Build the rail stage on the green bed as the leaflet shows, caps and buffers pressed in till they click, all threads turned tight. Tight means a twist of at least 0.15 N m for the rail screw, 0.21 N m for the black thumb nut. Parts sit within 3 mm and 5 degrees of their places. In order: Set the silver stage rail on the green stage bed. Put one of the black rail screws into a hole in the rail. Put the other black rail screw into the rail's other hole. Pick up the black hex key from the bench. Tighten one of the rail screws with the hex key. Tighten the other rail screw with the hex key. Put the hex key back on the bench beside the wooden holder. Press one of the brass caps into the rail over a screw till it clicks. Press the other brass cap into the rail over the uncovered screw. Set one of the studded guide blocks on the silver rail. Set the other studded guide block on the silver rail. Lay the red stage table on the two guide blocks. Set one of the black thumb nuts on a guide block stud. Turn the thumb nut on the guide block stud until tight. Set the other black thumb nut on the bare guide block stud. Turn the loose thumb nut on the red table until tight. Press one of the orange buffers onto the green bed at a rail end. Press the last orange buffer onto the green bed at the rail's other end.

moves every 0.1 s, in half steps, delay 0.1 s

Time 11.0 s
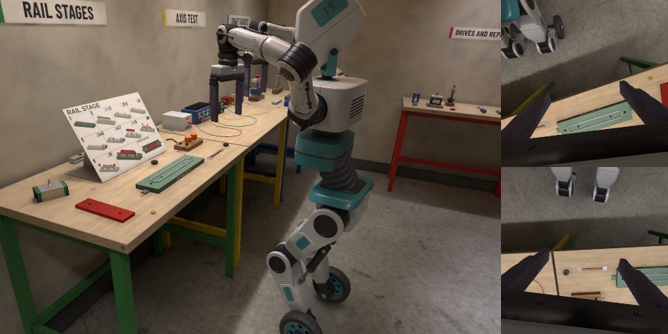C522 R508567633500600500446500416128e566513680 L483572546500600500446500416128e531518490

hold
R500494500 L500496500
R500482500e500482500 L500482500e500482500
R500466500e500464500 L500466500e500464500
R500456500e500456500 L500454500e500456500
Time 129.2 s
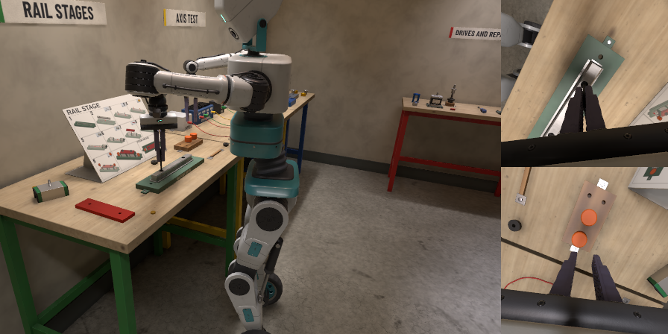C522 R430615684500600500401500510028e501537708 L420621560500600500403500477006e429534488

L500502500500606500500
L500502500500606500500
L500502500500608500500e500500500
L498502501500608500500
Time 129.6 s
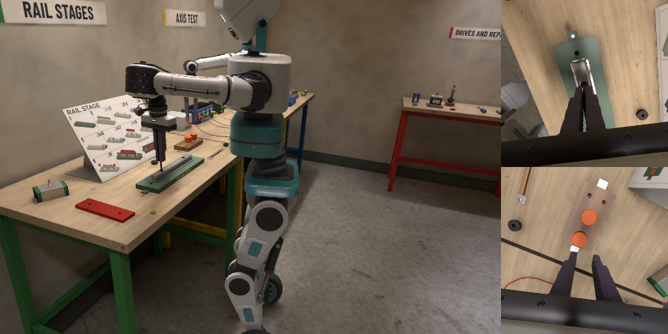C522 R430615684500600500401500510028e501536708 L420621560500600500416500555006e429535488

L498502501500606500500
L500502500501606502500e500502500
L500502500501606502500
L498502501500606500500
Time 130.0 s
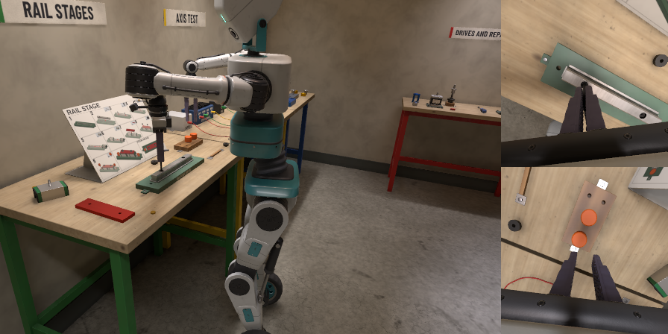C522 R430615684500600500401500510028e501537708 L420621560500600500483500598006e429535488

L498502501500606500500e500502500
L498502501500608500500
L498502501500608500500
L498502501500606500500e500504496
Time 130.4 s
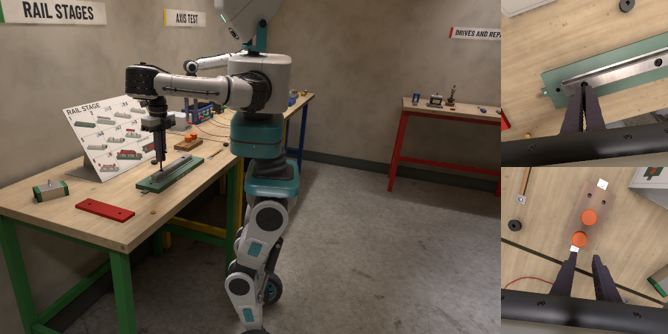C522 R430615684500600500401500510028e501537708 L420621560500600499560500580006e429536488

L500502500502598499500
L500494500500562500500
L500488500500514500500
L500488500500458500500e502484499
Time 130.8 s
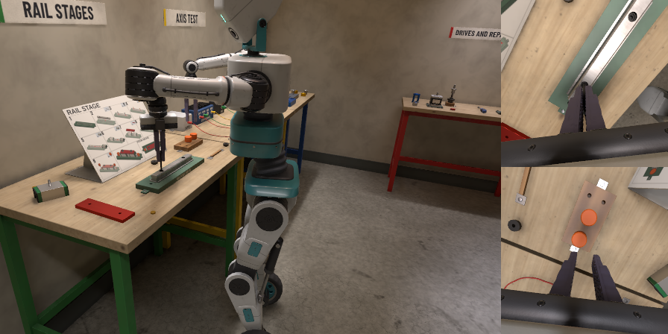C522 R430615684500600500401500510028e501536708 L420621560500600500594500535006e429537488

L500494500501414502500
L500498500500396500500
L498500501500394500500
L498500501500394500500e500496500
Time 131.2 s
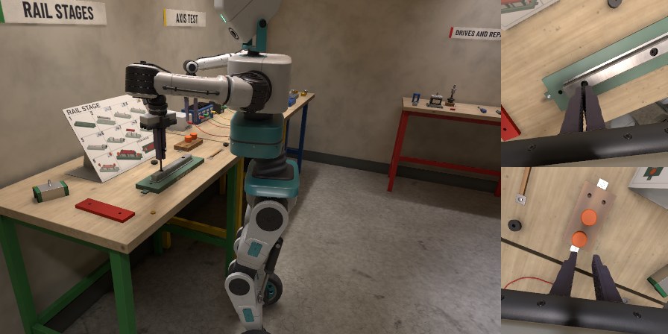C522 R430615684500600500401500510028e501537708 L420619560500600500555500584006e429535488

L500500500500394500500
L500500500500394500500e501490502
L500500500500394500500
L500500500500394500500
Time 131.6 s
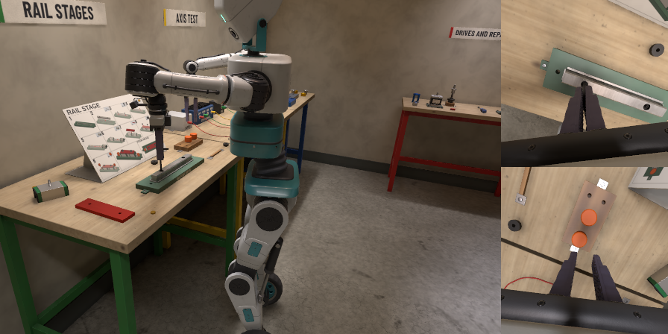C522 R430615684500600500401500510028e501536708 L420619560500600500477500597006e429534488

L502500499500394500500
L502500499500394500500e500494504
L500500500500394500500
L500500500500392500500e500494504
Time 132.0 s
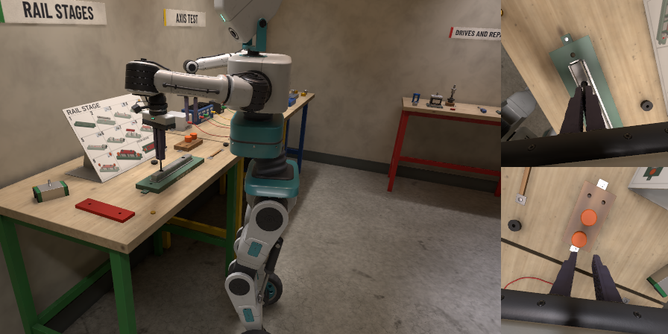C522 R430615684500600500401500510028e501536708 L420619560500600500414500550006e429533488

L500500500500392500500
L500500500500394500500e501490502
L500500500500394500500
L500498500500394500500
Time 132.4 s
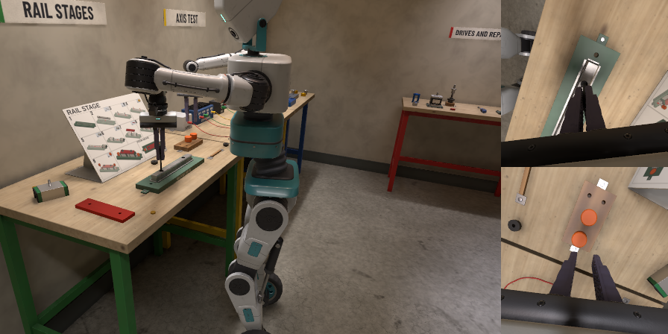C522 R430615684500600500401500510028e501536708 L420619560500600500404500471006e429532488

L500500500500394500500e501492502
L500500500500394500500
L501500502502392499500
L500500500502392499500e501494502
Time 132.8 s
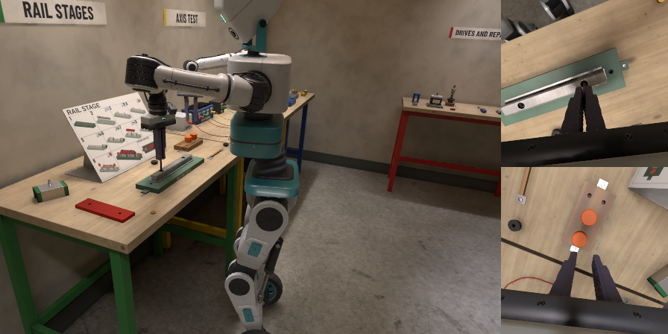C522 R430615684500600500401500510028e501537708 L420619560500600500455500411006e429530489

L500500500500394500500
L500498500500394500500
L500500500500394500500e502490504
L500500500500394500500
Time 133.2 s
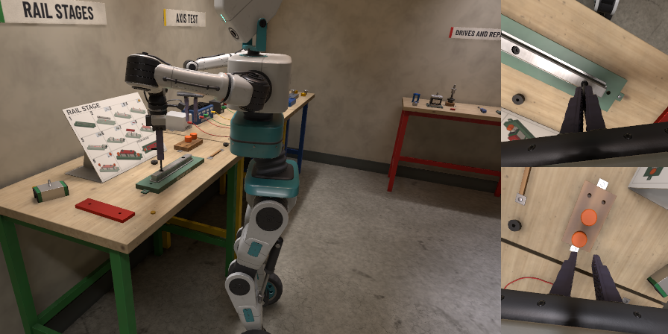C522 R430615684500600500401500510028e501536708 L420619560500600500534500406006e429529489

L500500500500400500500
L500500500500438500500
hold
hold
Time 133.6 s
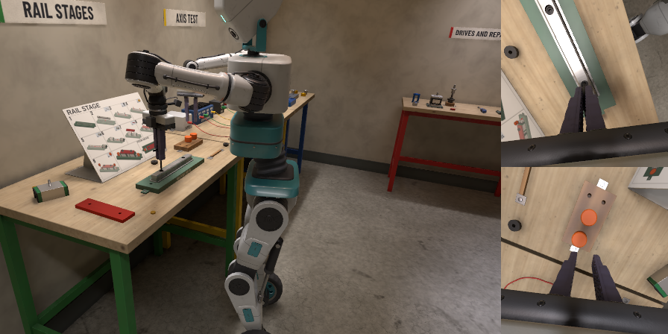C522 R430615684500600500401500510028e501537708 L420619560500600500580500440006e430528490

L500500500500500500500
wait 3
L500504500
L500510500
L500512500500506500500e499500503
L500508500500544500500
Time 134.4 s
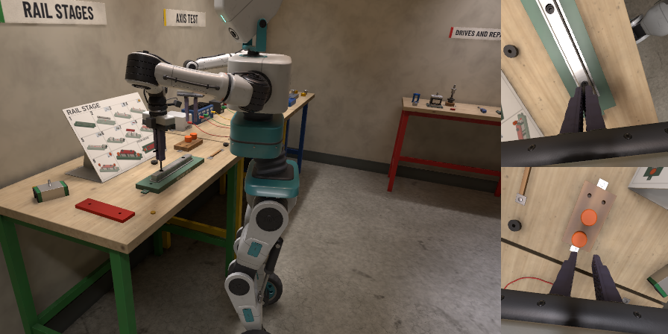C522 R430615684500600500401500510028e501537708 L420620560500600500580500440006e429529490

L500502500500586500500
L500502500500604500500e499506498
L500502500500606500500
L500502500500606500500
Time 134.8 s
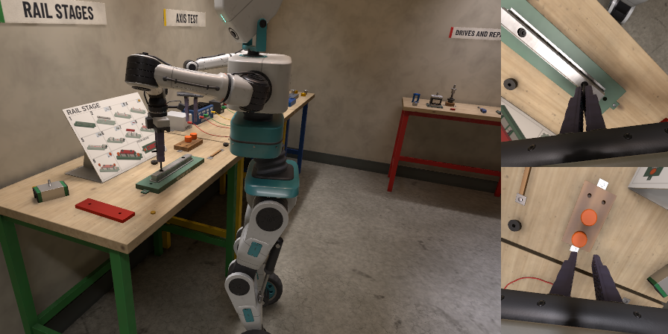C522 R430615684500600500401500510028e501537708 L420621560500600500538500408006e429529490

L500502500500606500500e499506498
L499502498500606500500
L500502500500606500500
L500502500500606500500e500504500
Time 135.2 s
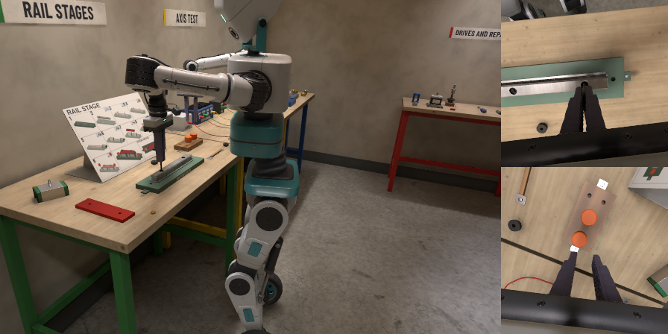C522 R430615684500600500401500510028e501536708 L420621560500600500459500409006e429531489

L500502500500608500500
L499502498500608500500
L499502498500606500500e499504503
L499502498500606500500
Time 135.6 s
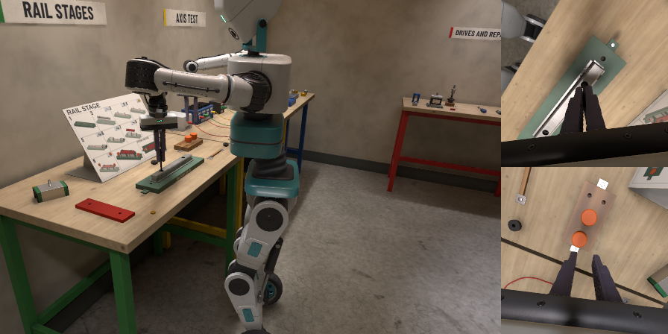C522 R430615684500600500401500510028e501537708 L420621560500600500405500467006e429533489

L500502500500606500500
L500502500500606500500e499504503
L500502500501606502500
L499502498501606502500
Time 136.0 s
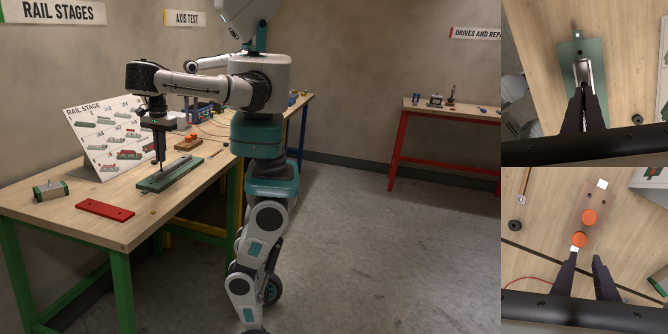C522 R430615684500600500401500510028e501536708 L420621560501600500411500546006e429533489

L499502498500606500500e500502500
L500502500500606500500
L500502500498608501500
L500502500498608501500e499504498
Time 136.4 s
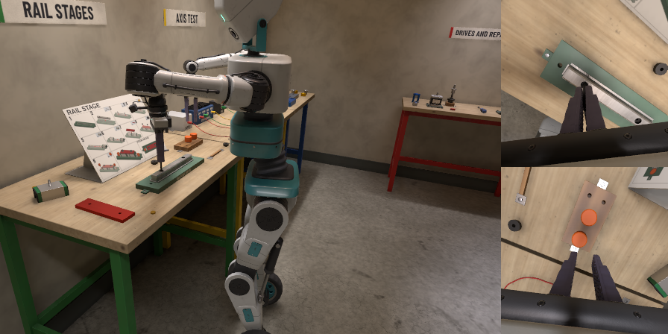C522 R430615684500600500401500510028e501537708 L420621560500600500472500596006e429534488

L500502500500606500500
L499502498500606500500e500502500
L500502500500606500500
L500502500500606500500
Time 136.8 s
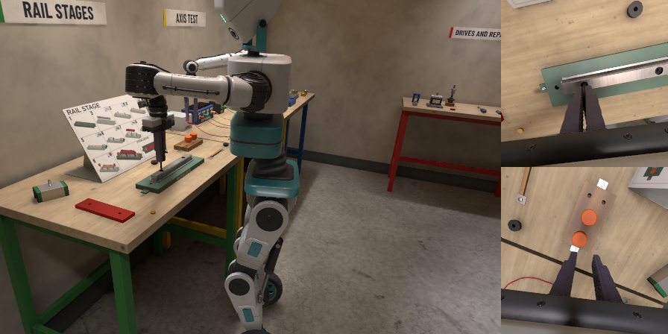C522 R430615684500600500401500510028e501537708 L420621560500600500542500591006e429535488

L500502500500600500500e500500500
L500494500500562500500
L500488500500514500500
L500488500500458500500
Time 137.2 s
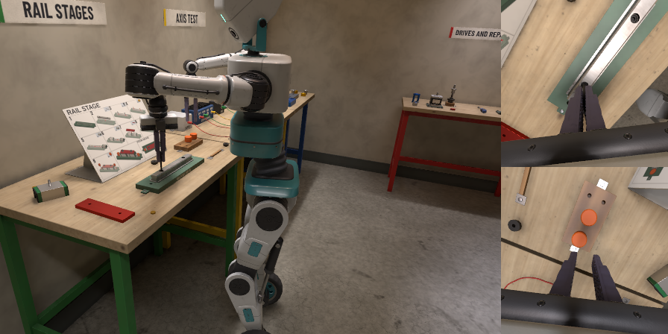C522 R430615684500600500401500510028e501536708 L420621560500600500593500536006e429535488

L500494500500414500500
L498498501500398500500e500494504
L498500501500394500500
L500500500500394500500e501492502
